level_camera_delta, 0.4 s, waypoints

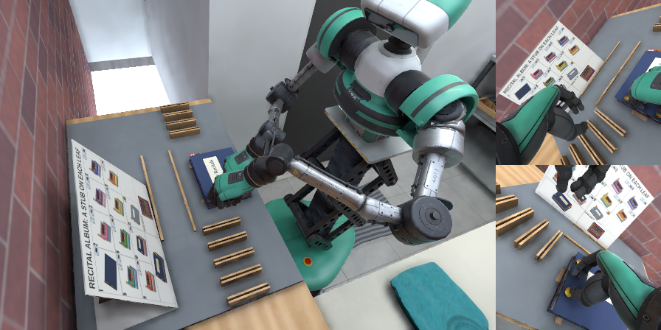R 45 791 614, 1 100 -1, -93 0 -38, 21, tips 14 29 124, 24 65 125, 7 65 125, -9 40 66, -22 39 59. L 18 679 476, 0 100 -1, 100 0 -2, 22, tips 15 -28 124, 23 -65 126, 7 -66 125, -10 -40 66, -22 -39 60. Base. Camera 868, 8 74 67, 99 -11 0

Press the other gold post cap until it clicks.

R499497501501500500502t503498501i500500500m500500500r500500500l500500500 L498501499500500500500t500501500i500500500m500500500l500500500 B500500500
